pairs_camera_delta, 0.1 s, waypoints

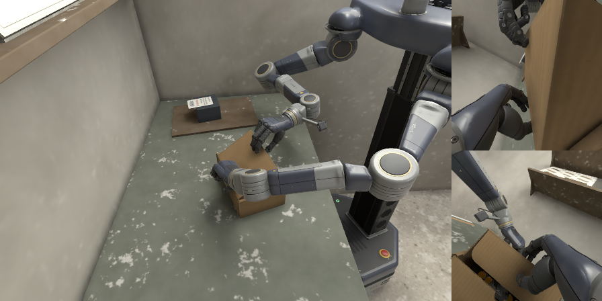R 113 -2 901, -53 82 22, -67 -25 -70, 30, tips 16 21 124, 24 66 125, 6 65 125, -10 41 60, -22 41 55. L -9 109 896, -34 57 75, 21 82 -53, 24, tips 15 -27 125, 23 -66 125, 6 -66 125, -10 -40 66, -22 -39 60. Base. Camera 1575, -9 -76 -64

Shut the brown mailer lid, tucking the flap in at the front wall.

R: position x=+8 y=+11 z=+14 rotation rx=-1.5 ry=-1.6 rz=+2.3 grip=+3 thumb thumb_x=+0 thumb_y=-1 thumb_z=+0 index index_x=+0 index_y=+1 index_z=-1 middle middle_x=+0 middle_y=+2 middle_z=-1 ring ring_x=+0 ring_y=+0 ring_z=-1 little little_x=+0 little_y=+0 little_z=-1 | L: position x=+1 y=+0 z=+0 rotation rx=-0.1 ry=+0.1 rz=+0.1 grip=-1 thumb thumb_x=+0 thumb_y=-1 thumb_z=-1 index index_x=+1 index_y=-1 index_z=+0 middle middle_x=+0 middle_y=+0 middle_z=+0 ring ring_x=+0 ring_y=+1 ring_z=-1 little little_x=+1 little_y=+0 little_z=+0 | base forward=+0 left=+0 turn_left=+0.0
